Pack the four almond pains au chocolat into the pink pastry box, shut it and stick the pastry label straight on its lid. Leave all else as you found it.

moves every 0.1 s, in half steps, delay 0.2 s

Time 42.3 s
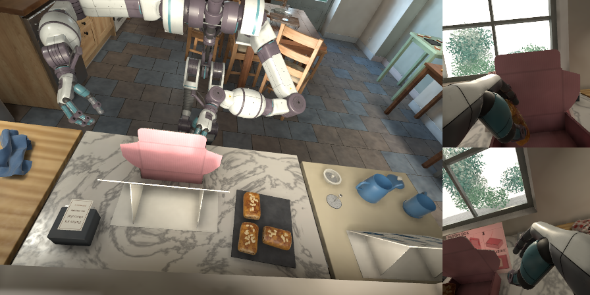C548 R402661416572567482476500403040t522527653i530588655m506588654e333623560 L488689417456577453486546588053t522479654i530407654m506406655e619676491

L411514490491524491500e450496463
L434508492493520493500e461496474
L459508496495514497500e477498483
L481502497e491498493
hold
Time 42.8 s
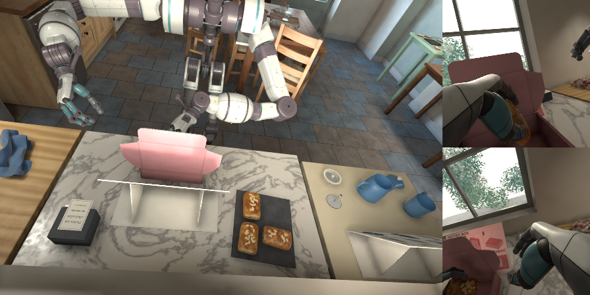C548 R402661415572567482476500403040t521527653i530588655m506588654e333623560 L466692414454577456508554584053t522479654i530407654m506406655e607675482

hold
hold
hold
L496504501500498500500
L490510502500496500500
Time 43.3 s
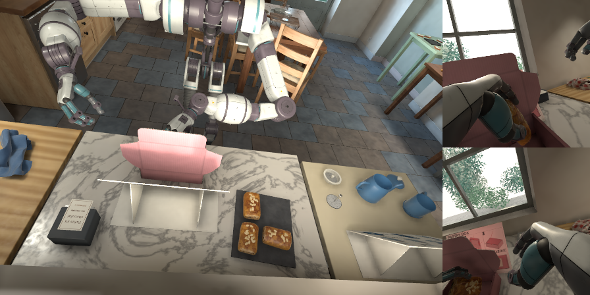C548 R402661415572567482476500403040t521527653i530588655m506588654e333623560 L464692414452576456510554583053t522479654i530407654m506406655e607675482

L482520501500492500500
L476526502500488500500
L472532502500486500500e454532503
L474532502500486498500e454528503
L480530501498490498500e464526506
